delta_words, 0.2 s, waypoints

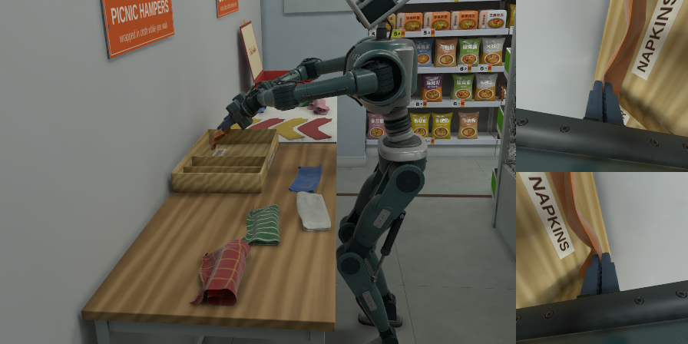R -152 563 2254, -81 58 11, -58 -81 9, 3. L -171 564 2112, -81 58 12, 57 81 -8, 2. Base. Camera 706, -1 34 94, 100 4 0

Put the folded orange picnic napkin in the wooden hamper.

R left 29 down 7 away 8 tipaway 0 close 2 L left 28 down 7 away 7 tipright 1 close 2 B500500500
